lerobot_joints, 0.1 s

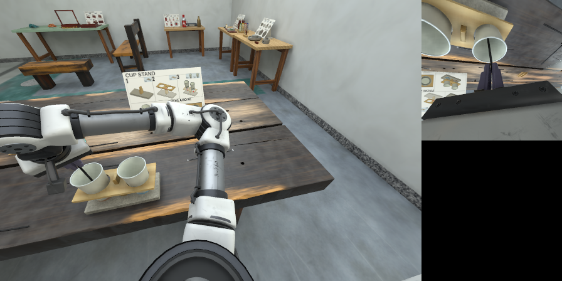R joints 20 96 -66 126 81 -98 73, 596 300 210, 42 26 -87, -51 86 0, 5. Torso joints 540. Base. Camera 251 -17 557, 71 -15 -68, -21 -98 0
{"j1.pos": 20.1, "j2.pos": 96.4, "j3.pos": -65.6, "j4.pos": 125.6, "j5.pos": 80.6, "j6.pos": -97.9, "j7.pos": 72.5, "grip.pos": 4, "t1.pos": 540.2, "forward.pos": 0.0, "left.pos": 0.0, "turn_left.pos": 0.0}

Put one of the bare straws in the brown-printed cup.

{"j1.pos": 20.0, "j2.pos": 96.1, "j3.pos": -66.0, "j4.pos": 125.4, "j5.pos": 80.3, "j6.pos": -97.8, "j7.pos": 72.3, "grip.pos": 0, "t1.pos": 540.2, "forward.pos": 0.0, "left.pos": 0.0, "turn_left.pos": 0.0}
